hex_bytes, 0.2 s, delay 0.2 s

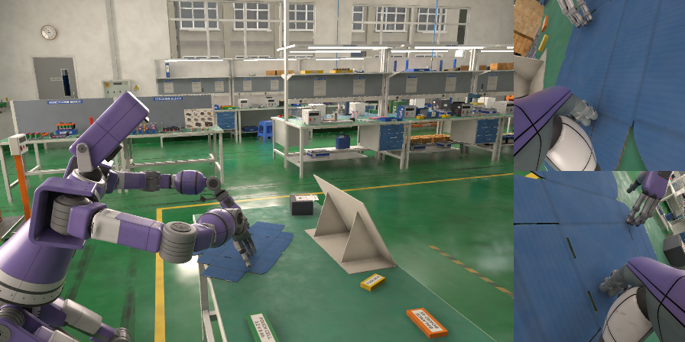R -46 667 1297, 37 93 -10, -3 12 99, 96, tips 15 -12 123, 21 104 124, 4 106 125, -13 107 122. L -110 669 1643, 26 91 33, -58 -12 80, 96, tips 15 12 123, 20 -107 124, 4 -106 125, -13 -107 122. Base. Camera 691, 0 24 97, 100 2 0

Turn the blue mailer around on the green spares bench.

8A17A07CD81984E8010008008008008008008008008008008008008007326DB82B85F7C28B100080080080080C800805800800800800800800800800800
